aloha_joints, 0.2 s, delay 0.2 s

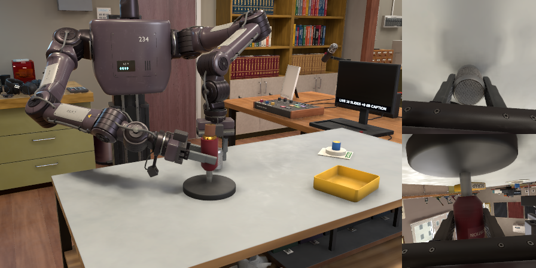R joints 48 19 -57 71 -33 11 41, 626 116 895, 32 91 -26, -94 33 0, 46. L joints 107 36 -122 100 -66 10 143, 485 180 841, 0 0 -100, 16 99 0, 47. Torso joints 675. Base. Camera 1501 -213 1212, -91 31 -26, 32 95 0
[1.868, 0.625, -2.138, 1.751, -1.146, 0.168, 2.504, 0.43, 0.844, 0.329, -0.987, 1.237, -0.571, 0.185, 0.709, 0.42, 0.675, 0.000, 0.000, 0.000]

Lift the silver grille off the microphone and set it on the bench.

[1.834, 0.621, -2.144, 1.736, -1.124, 0.143, 2.495, 0.59, 0.847, 0.327, -0.988, 1.235, -0.572, 0.184, 0.709, 0.34, 0.675, 0.000, 0.000, 0.000]
